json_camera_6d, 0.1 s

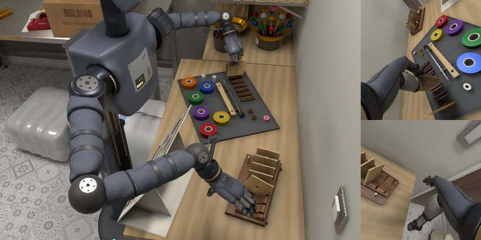R 157 255 1106, 4 72 69, 92 23 -30, 96, tips 15 -23 117, 21 117 118, 4 118 119, -12 118 115, -28 114 95. L 260 -283 1749, 21 68 70, -19 -68 71, 0, tips 15 -38 124, 24 -54 125, 6 -53 125, -10 -40 61, -21 -40 55. Base. Camera 1170, -4 -72 -69
{"right": {"position": [0.157, 0.255, 1.106], "rotation": [0.381, -0.653, 0.655, 0.924, 0.234, -0.303], "gripper": 0.096, "thumb": [0.015, -0.023, 0.117], "index": [0.021, 0.117, 0.118], "middle": [0.004, 0.118, 0.119], "ring": [-0.012, 0.118, 0.115], "little": [-0.028, 0.114, 0.095]}, "left": {"position": [0.260, -0.283, 1.749], "rotation": [-0.958, 0.286, 0.012, -0.193, -0.678, 0.710], "gripper": 0.000, "thumb": [0.015, -0.038, 0.124], "index": [0.024, -0.054, 0.125], "middle": [0.006, -0.053, 0.125], "ring": [-0.010, -0.040, 0.061], "little": [-0.021, -0.040, 0.055]}, "base": [0.000, 0.000, 0.000]}

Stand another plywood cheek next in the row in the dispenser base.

{"right": {"position": [0.158, 0.256, 1.106], "rotation": [0.381, -0.653, 0.655, 0.924, 0.235, -0.303], "gripper": 0.096, "thumb": [0.015, -0.023, 0.116], "index": [0.021, 0.116, 0.118], "middle": [0.004, 0.118, 0.119], "ring": [-0.012, 0.118, 0.115], "little": [-0.029, 0.115, 0.094]}, "left": {"position": [0.257, -0.240, 1.689], "rotation": [-0.968, 0.244, 0.055, -0.133, -0.687, 0.715], "gripper": 0.001, "thumb": [0.016, -0.052, 0.119], "index": [0.022, -0.049, 0.123], "middle": [0.005, -0.046, 0.122], "ring": [-0.010, -0.040, 0.060], "little": [-0.021, -0.040, 0.054]}, "base": [0.000, 0.000, 0.000]}
